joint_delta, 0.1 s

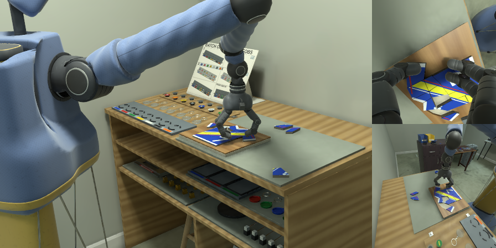R joints -5 115 -10 126 -63 12 11, 485 -591 915, -1 2 -100, -46 89 2, 51, tips 0 -38 160, 15 36 162, -15 35 162. Torso joints 630. Base. Camera -1140 -1143 1579, 85 40 -33, 41 -91 -7

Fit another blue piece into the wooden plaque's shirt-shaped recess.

R562542389504559511683501t500500501i500500500m500500500 B500500500
